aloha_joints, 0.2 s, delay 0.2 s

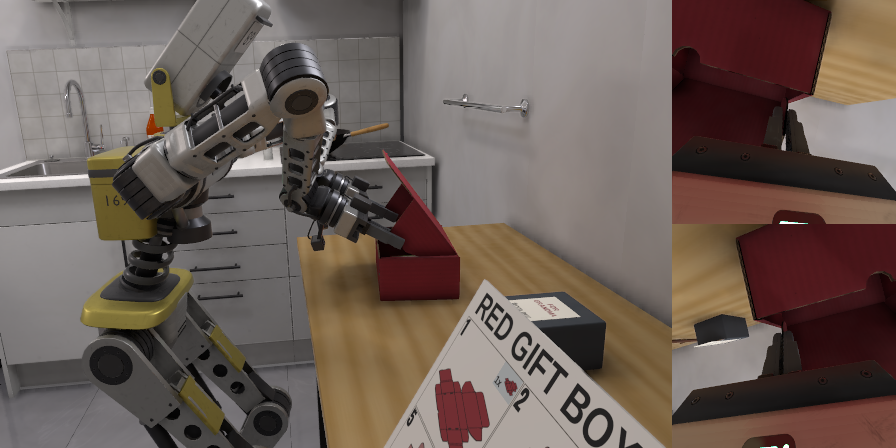R joints 124 13 -133 132 -143 79 139, 458 -82 116, 88 -3 -48, 5 100 3, 2. L joints 107 33 -119 135 -154 87 118, 460 110 117, 88 1 -48, -3 100 -3, 7. Torso joints 333. Base. Camera 384 -1099 428, -4 96 -26, 100 3 -4
[1.868, 0.577, -2.077, 2.361, -2.681, 1.523, 2.055, 0.06, 2.171, 0.234, -2.328, 2.307, -2.491, 1.381, 2.423, 0.02, 0.333, 0.000, 0.000, 0.000]

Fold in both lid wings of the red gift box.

[1.893, 0.612, -2.078, 2.419, -2.576, 1.489, 2.022, 0.11, 2.176, 0.237, -2.325, 2.307, -2.484, 1.374, 2.414, 0.00, 0.332, 0.000, 0.000, 0.000]
